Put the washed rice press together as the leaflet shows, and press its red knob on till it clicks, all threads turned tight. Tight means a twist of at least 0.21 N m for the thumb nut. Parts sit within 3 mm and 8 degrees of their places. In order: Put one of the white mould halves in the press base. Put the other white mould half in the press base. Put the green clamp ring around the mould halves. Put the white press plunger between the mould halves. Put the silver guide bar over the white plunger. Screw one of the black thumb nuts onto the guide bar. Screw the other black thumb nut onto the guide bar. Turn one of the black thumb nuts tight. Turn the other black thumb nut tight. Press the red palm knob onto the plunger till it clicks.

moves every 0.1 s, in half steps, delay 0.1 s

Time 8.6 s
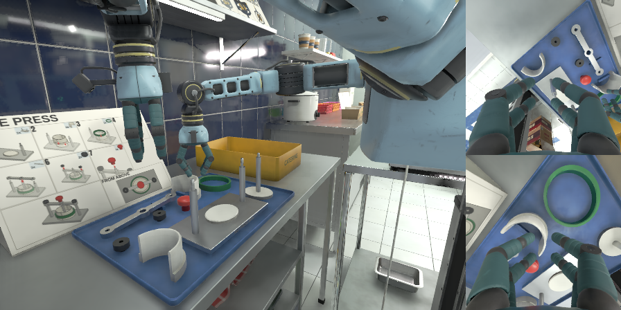C515 R472555421501600500599499517024t519480631i519520631m481520631r481481631e544491443 L464522351503600502470499595024t519520631i519480631m481480631r481520631e490468278

hold
L502498500
hold
hold
R502512500 L504516500500500502500
R502526500500500502500 L504536500
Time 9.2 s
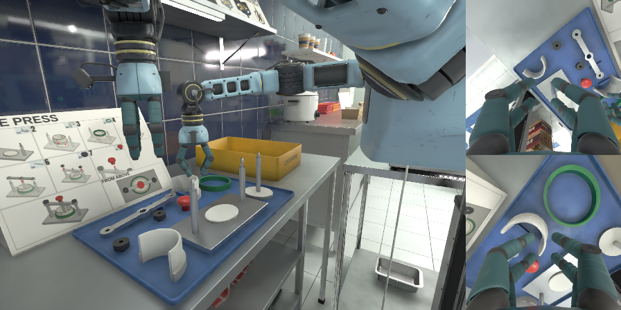C515 R472555421501600500599499517024t519480631i519520631m481520631r481481631e544491443 L464522350500600500470500595024t519520631i519480631m481480631r481520631e490467278

R502536498 L504562500
R502538500t500505500i500495500m500495500r500505500 L502578500
R504532500 L502590500
R504522500t500505500i500495500m500495500r500505500 L504594500
R504514500t500505500i500495500m500495500r500505500 L504594500
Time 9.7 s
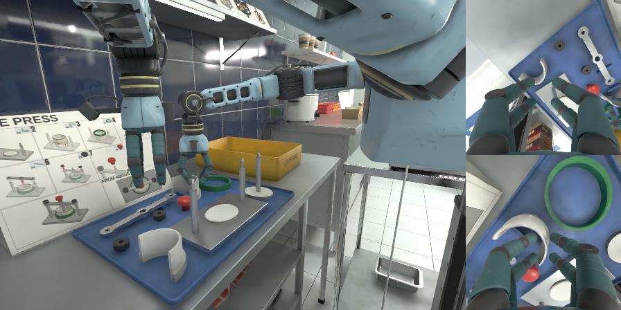C515 R471562420500600500599500517015t519485631i519516631m481516631r481485631e544495442 L464538350500600500469500595024t519520631i519480631m481480631r481520631e489472279

Rt500505500i500495500m500495500r500505500 L504594500
Rt500505500i500495500m500495500r500505500 L504582500
Rt500505500i500495500m500495500r500505500 L504568500
Rt500503500i500495500m500495500r500505500 L504542500
Rt500506497i500491496m500491496r500509496
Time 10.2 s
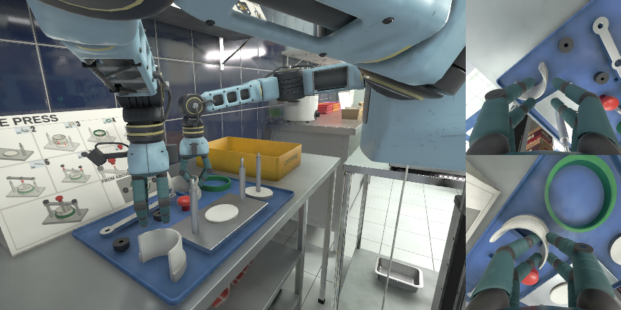C515 R471563420500600500599500517005t519490631i519511632m481511632r481490632e544495442 L464553350500600500469500595024t519520631i519480631m481480631r481520631e487476280

Rt500517490i500473484m500474484r500526484 L502506500
Rt500527482i500461469m500461469r500539469
R504496500t500528480i500459465m500459465r500541464
R504492500
R506480499t501527482
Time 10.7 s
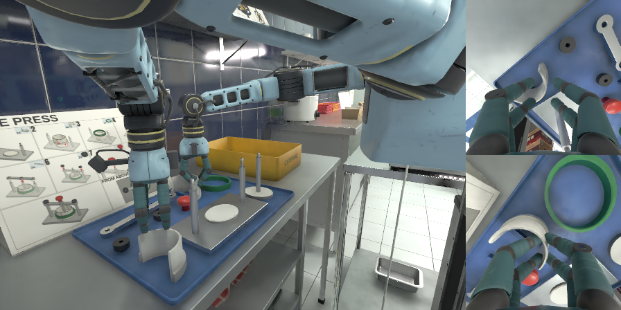C515 R471563420500600500599500517000t518493629i519508630m481508630r481492630e544495442 L464555350500600500470500595024t519520631i519480631m481480631r481520631e486477281

R511466495r500540465
R527450477500502500500
R547438455500506500500
R568434431500508500500
R581436418500508500500
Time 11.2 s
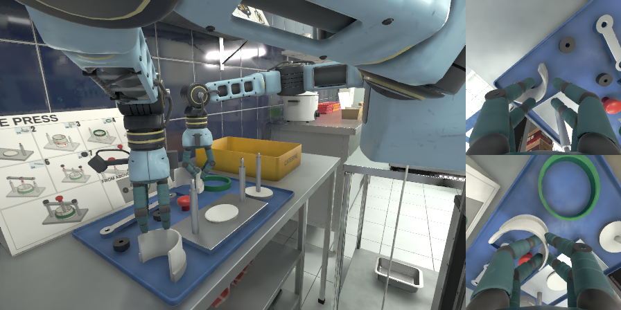C515 R476555416499600500599501515000t517493629i519508630m481508630r481493630e546492446 L464555350500600500470500595024t519520631i519480631m481480631r481520631e486477280

R589438409500510498500
R593442408500510498500
R593454408500510498500
R588476411498508498500
R577518426498508498500
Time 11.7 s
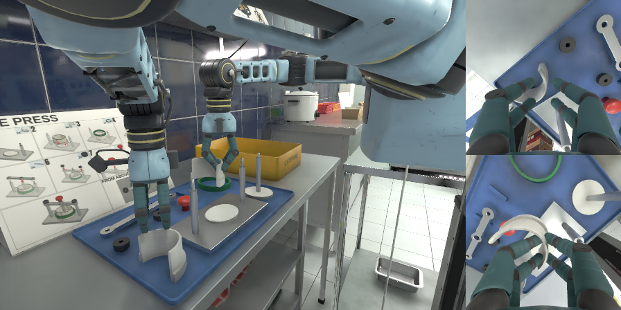C515 R493544397499600501600501508000t517493629i519508630m481508630r481493630e548485450 L464555350500600500470500595024t519520631i519480631m481480631r481520631e486477281

R561554440
R543568460498504498500
R527558475t502526483m499459465r499539467
R515538488
hold
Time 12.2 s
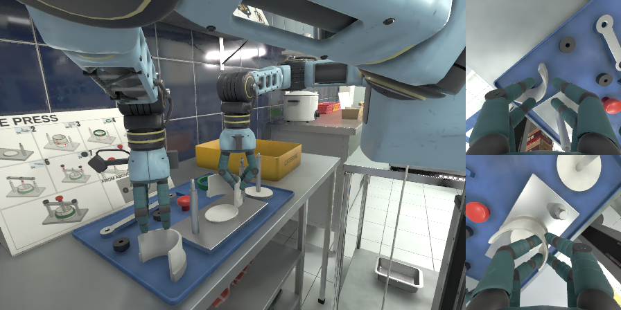C515 R502554387500600500600500505000t517493629i519508630m481508630r481493630e547488449 L464555350500600500470500595024t519520631i519480631m481480631r481520631e486477281

hold
R504500500
hold
hold
R502508502500498498500 L502512500
R502518504498498496500 L504526500
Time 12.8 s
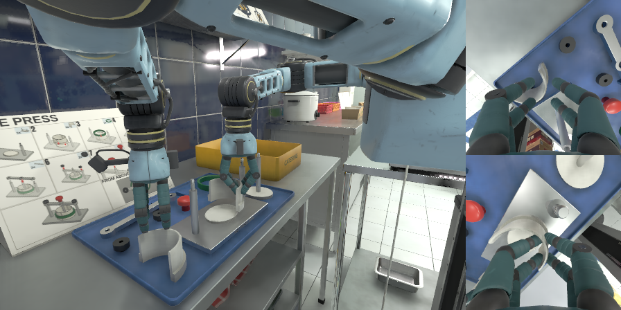C515 R503555387500600500600500505000t517493629i519508630m481508630r481493630e547490449 L464555350500600500470500595024t519520631i519480631m481480631r481520631e486477281

R500526502498496496500 L504538500
R498526500i499460465m499459464r499539466 L502540500t500494500i500505500m500505500r500495500
R498518496 L502532500
R498510496t502520488i499467476m499466475r499532477 L504522500t500494500i500505500m500505500r500495500
R500504496t501507497i500487494m500487494r500512494 L504512500t500494500i500505500m500505500r500495500
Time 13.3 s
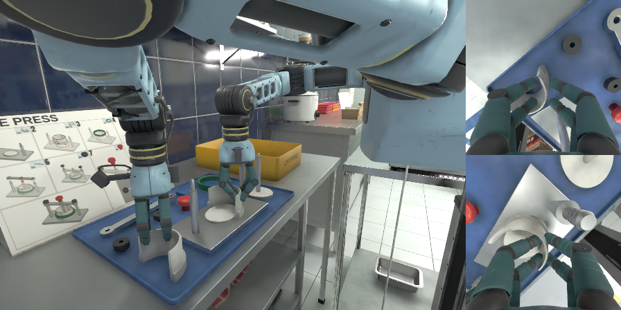C515 R502560387502600499600498507000t517493629i519508630m481508630r481493630e547492448 L464562350500600500470500595016t519515631i519483631m481483631r481517631e485479282

R500502498t500499500i500501500m500501500r500499500 Lt500494500i500505500m500505500r500495500
Rt500497500i500503500m500503500r500497500 Lt500494500i500505500m500505500r500495500
Rt500496500i500505500m500505500r500495500 L502500500t500494500i500505500m500505500r500495500
Rt501485501i500514500m500514500r500485500 Lt500499500i500501500m500505500r500495500
R504494500t501490501i500509500m500509500r500490500 Lt500500499m500500499r500495500
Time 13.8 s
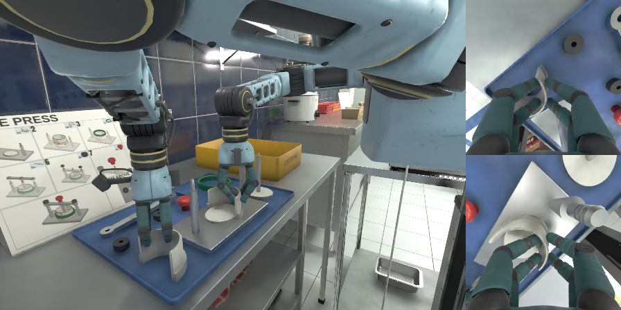C515 R502560386502600499600498507008t517489630i519513631m481513631r481488630e546492447 L464563350500600500470500595004t519509632i519488632m481489632r481510631e485479282

R504478500t501483501i500516500m500516500r500483500 Lt500491496i500512495m500511495r500490496
R502458502t501477500i500523500m500523500r500477500 Lt500479488i500529483m500528483r500474483
R499426508500502500500t500468500i500532500m500532500r500468500 Lt500470480i500541468m500541468r500461468
R496400518500506500500t500464500i500537500m500537500r500463500 L504494500t500469478i500543463m500542464r500460464
R490384539500514500500 L504478500500502500500t500471479i500543464m500542465r500461466
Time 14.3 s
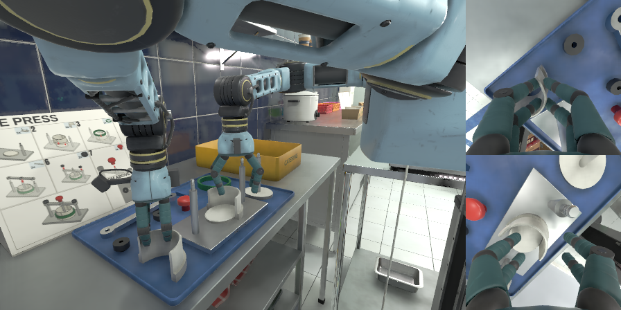C515 R502553387502600499600498507075t518453632i519544632m481544632r481456632e547490448 L464564350500600500470500595000t519506630i519490631m481491630r481507630e485479282

R483386561500522500500 L506462503500508500500t499471480m500541465
R472412587502530500500 L513440509500532500500
R464446609502538500500 L522422517500560500500
R458482624502544500500i500501500r500499500 L528412521498584500500
R458510628502546500500 L534408524498598500500
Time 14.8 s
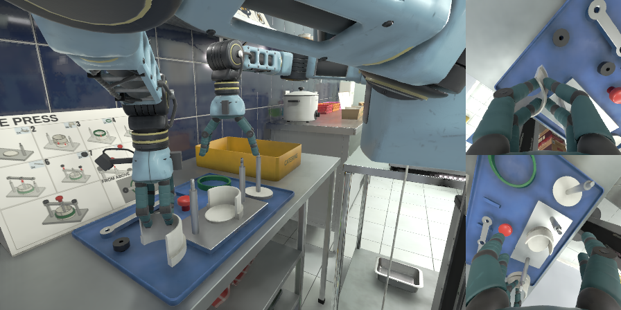C515 R496535402502600499599498488112t518434631i519566631m481566631r481434631e551481454 L466554352500600500490500599000t519506630i519490631m481491630r481507630e486477281

R460542622502544500500 L535408526498606500500
R463568613502542502500 L537408526500608500500
R466588603502538502500 L535408526500610500500e502466514
R469600595504534502500 L535412526500608498500
R472604589504532502500 L535426526498608498500
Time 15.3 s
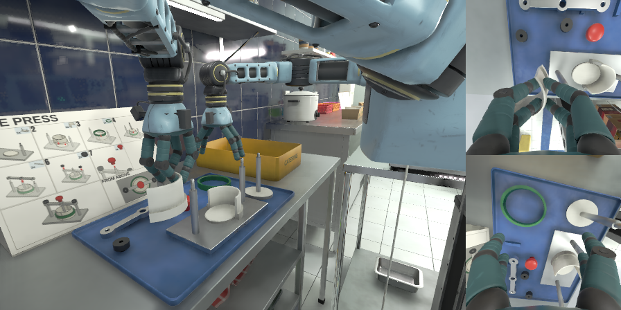C515 R488545425502600499591498459112t518434631i519566631m481566631r481434631e556485460 L472535357499600500559500580000t519506630i519490631m481491630r481507630e487472281

R475602584504530504500 L537444526498608500500
R481586566502524504500 L535466526498610500500
R487566547502516504500 L537482526500610500500
R493540523502508502500 L536494524500608498500e491494523
R499520510 L538498524500608498500
